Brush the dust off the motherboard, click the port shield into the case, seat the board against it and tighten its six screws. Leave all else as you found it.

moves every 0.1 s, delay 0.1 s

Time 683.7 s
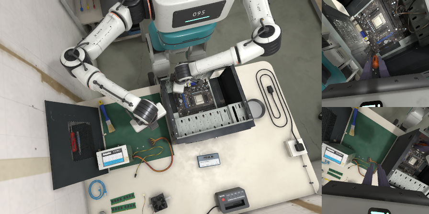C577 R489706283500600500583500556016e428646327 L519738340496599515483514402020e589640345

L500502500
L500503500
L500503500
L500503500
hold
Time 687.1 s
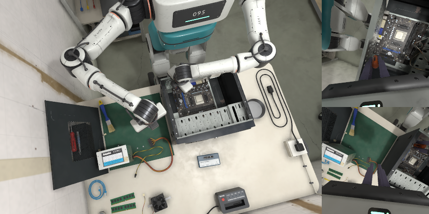C577 R489706283500600500583500556016e428646327 L520739339497599515551515415020e595662344

L499502501500502501500
hold
hold
L499500501500499501500
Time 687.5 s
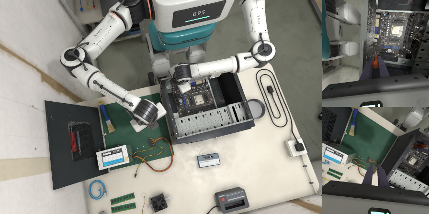C577 R489706283500600500583500556016e428646327 L520739339497599515547515413020e595662344

L499498501500494500500
L499498500501475497500
L501498499502454493500
L501499499502445492500
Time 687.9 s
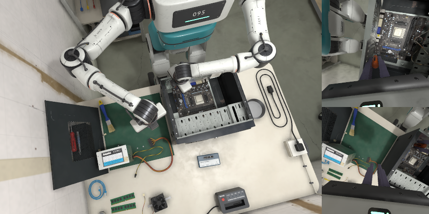C577 R489706283500600500583500556016e428646327 L519738339496599515569513429020e595662344

L501500500502444492500
L501500500503444491500
L500500500503443491500e499493500
R500500500 L500500500502443491500
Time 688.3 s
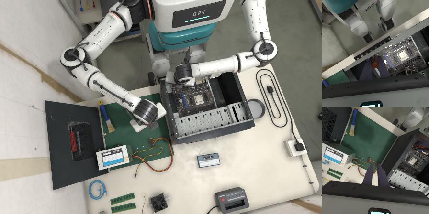C577 R489706283500600500583500556016e428645327 L520738339496599516600503507020e595660344

L501500501502444491500
L501500501502444492500
L501499500502443492500
L500500501502443491500e500492499
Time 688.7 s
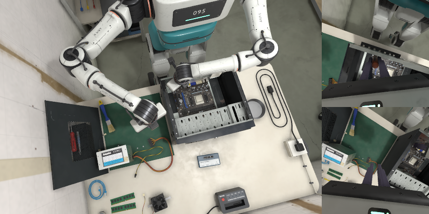C577 R489706283500600500583500556016e428645327 L520738339496599515559490580020e595657344

L500500501502443491500
L500499501502444491500
L500499500502444492500
L499500500502443492500
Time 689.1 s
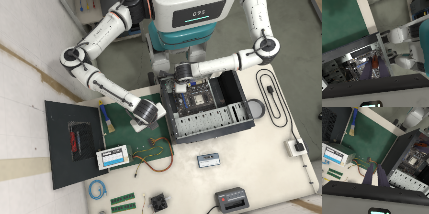C577 R489706283500600500583500556016e428645327 L520738340496599515466484593020e595654344

L500500501502443491500
L500500501502443491500e495489500
L499500500502443491500
L499500500502444492500
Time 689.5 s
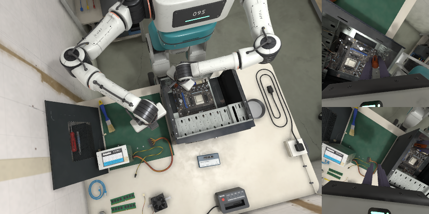C577 R489706283500600500583500556016e428645327 L520738340496599515410490543020e593650344

L499500500502444492500
L499500500503443491500
L499499500503443491500e493486502
L500500500502443491500
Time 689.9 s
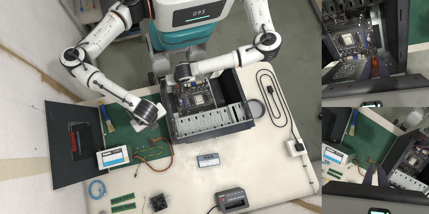C577 R489706283500600500583500556016e428645327 L519738340496599515414504450020e591645344

L500500499502444491500
L500500499502444491500
L500501499502447492500
L500501500501467495500
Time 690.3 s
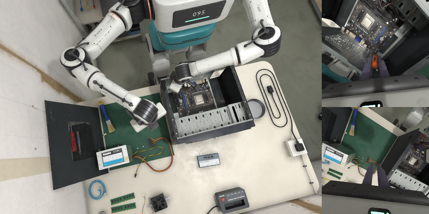C577 R489706283500600500583500556016e428646327 L519738340496599515471513405020e588640345

L500500500
hold
L500500500500500500500
L500500500
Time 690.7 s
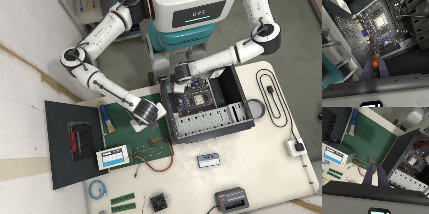C577 R489706283500600500583500556016e428646327 L519739340496599515491514401020e588639345

hold
L500501500500504501500
L499503500500508501500
L497502499500509501500
L496502498500509502500
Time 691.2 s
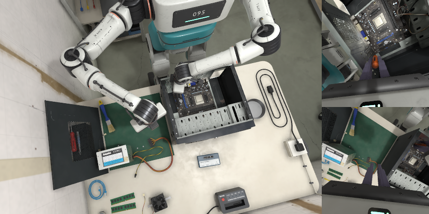C577 R489706283500600500583500556016e428646327 L519739339497599515481515403020e587640345

L501502500499509502500
L507502502499509502500
L503502502499509501500
L497502502500509500500
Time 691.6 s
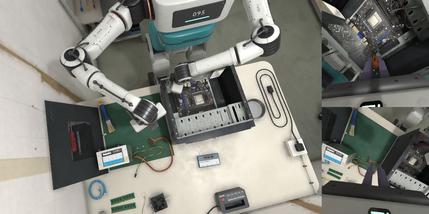C577 R489706283500600500583500556016e428646327 L519739340495599515470512406020e589641345

L500502499500509500500
L505502498500509501500
L503502501500509502500
L499502504499510500500
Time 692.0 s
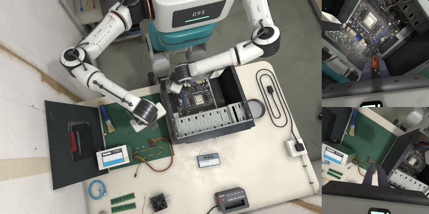C577 R489706283500600500583500556016e428646327 L519739339495599516457512411020e590642345

L499502501499510500500
L503502496500510500500
L503502500500509501500
L502502505499509501500
